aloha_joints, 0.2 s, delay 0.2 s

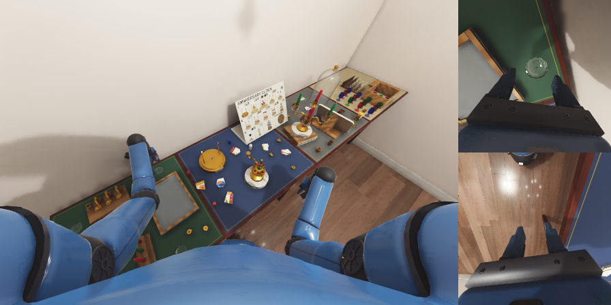R joints 31 2 102 0 -104 10, 394 -405 824, 0 0 -100, 66 75 0, 41. L joints 24 30 66 0 -96 -113, 566 428 846, 0 0 -100, 100 2 0, 74. Torso joints 706. Base. Head -1 54. Camera 103 -1 1622, 58 -1 -81, -1 -100 0
[0.413, 0.517, 1.158, 0.000, -1.677, -1.967, 0.79, 0.544, 0.033, 1.776, 0.000, -1.808, 0.176, 0.44, 0.706, 0.000, 0.000, 0.000, -0.010, 0.950]

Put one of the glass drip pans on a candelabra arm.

[0.411, 0.537, 1.056, -0.001, -1.595, -1.965, 0.79, 0.544, 0.033, 1.776, 0.000, -1.808, 0.176, 0.44, 0.706, 0.000, 0.000, 0.000, -0.009, 0.950]
